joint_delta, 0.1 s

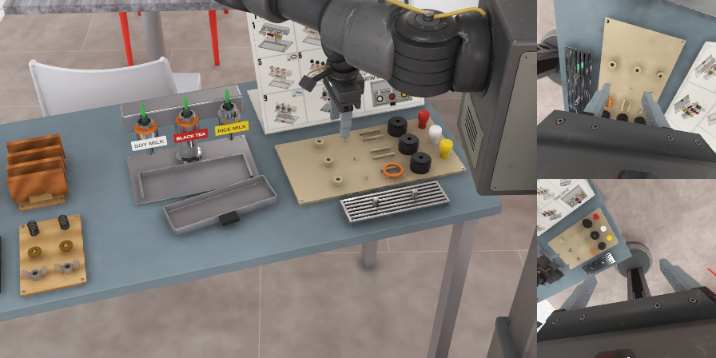R joints 145 -7 -133 103 -29 43 -158, 457 -7 447, 0 0 -100, 0 -100 0, 110. L joints 90 49 -118 114 -64 -11 78, 431 341 141, 0 0 -100, 97 26 0, 56. Torso joints 868. Base. Camera -840 465 1131, 74 2 -67, 0 -100 -3

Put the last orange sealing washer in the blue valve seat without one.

R501500500500500501500500 L457429505493512464559503 B500500500
